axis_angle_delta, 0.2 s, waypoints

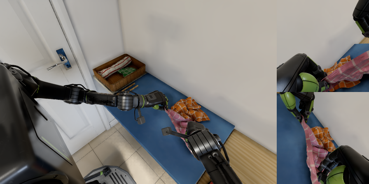R 468 -195 110, 2 1 -100, 90 44 2, 0, tips 17 44 121, 21 57 125, 4 54 125, -12 51 121, -28 53 109. L 518 -23 117, 46 -17 -87, -81 31 -49, 0, tips 15 -41 125, 22 -52 126, 4 -48 126, -12 -47 122, -28 -49 109. Base. Camera 162 -265 669, 44 54 -72, 75 -66 -4

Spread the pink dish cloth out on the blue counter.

right position: 0.7 0.7 3.0; rotation: -0.11 0.32 -0.94 1.5; thumb: 0.1 1.2 -0.5; index: -0.1 -1.1 -0.4; middle: 0.0 -0.3 -0.2; ring: 0.0 0.0 0.0; little: 0.0 0.1 0.0
left position: 0.7 0.7 3.0; rotation: -0.22 -0.34 -0.92 1.7; thumb: 0.3 -2.4 -1.0; index: -0.3 1.5 -0.6; middle: 0.1 0.8 -0.4; ring: 0.0 0.0 0.0; little: 0.0 0.0 0.0
base: 0.0 0.0 0.0
